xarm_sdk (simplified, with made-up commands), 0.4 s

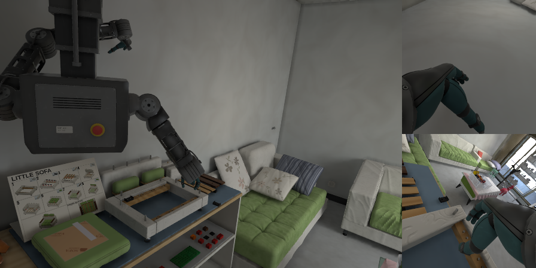R 295 -545 175, 0 1 -100, -39 -92 -1, 55, tips 15 12 124, 23 82 125, 7 82 125, -10 40 66. L 530 -138 911, 67 51 -54, -71 65 -27, 96, tips 15 12 123, 21 -106 124, 4 -106 125, -13 -107 122. Base. Camera -1053 -108 864, 91 -32 -25, -31 -95 9
right.set_servo_cartesian([295.2, -544.6, 175.1, -179.5, 0.5, -23.2])
right.set_gripper_position(488)
right.move_thumb(15.1, 11.6, 124.0)
right.move_index(23.3, 81.7, 125.1)
right.move_middle(6.7, 81.8, 125.4)
right.move_ring(-10.1, 39.9, 65.5)
left.set_servo_cartesian([529.5, -138.0, 911.4, -153.6, 52.7, -110.7])
left.set_gripper_position(850)
left.move_thumb(15.1, 12.0, 123.1)
left.move_index(21.1, -105.7, 124.2)
left.move_middle(4.0, -106.2, 125.3)
left.move_ring(-12.5, -106.9, 121.5)
base.move(0.0, 0.0, 0.0)

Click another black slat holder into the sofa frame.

right.set_servo_cartesian([289.4, -619.5, 181.2, -179.9, 0.4, -35.7])
right.set_gripper_position(486)
right.move_thumb(14.9, 11.2, 124.0)
right.move_index(23.4, 81.8, 125.1)
right.move_middle(6.7, 81.6, 125.4)
right.move_ring(-10.1, 39.9, 65.6)
left.set_servo_cartesian([529.4, -138.4, 911.6, -153.5, 52.7, -110.6])
base.move(0.1, -0.1, 0.0)
